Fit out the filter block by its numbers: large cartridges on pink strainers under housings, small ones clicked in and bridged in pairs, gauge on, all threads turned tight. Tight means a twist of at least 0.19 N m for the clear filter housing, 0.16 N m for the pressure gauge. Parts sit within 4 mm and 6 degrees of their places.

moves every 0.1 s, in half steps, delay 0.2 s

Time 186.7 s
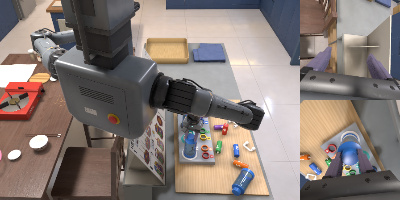C540 R548781501500600500412500547040e592689448 L452730620542583538591464479094e363658552

hold
hold
R498500501500500500510
hold
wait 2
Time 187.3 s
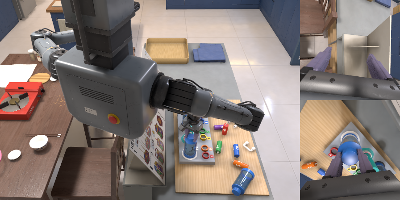C540 R548781501500600500420500559040e592690447 L452730620542583538591464479094e363658552

R502500499
hold
R502500499500482500500
R500500500500448500500
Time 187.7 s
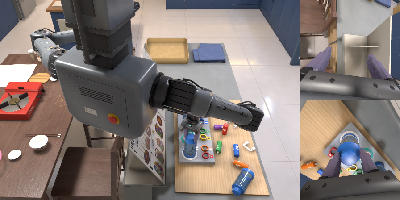C540 R547781501500600500419500559050e592690447 L452730620542583538591464479094e363658552

R500500500500420500500e505484511
R500498500500404500500
R500498500500394500500
R499500498498392501500
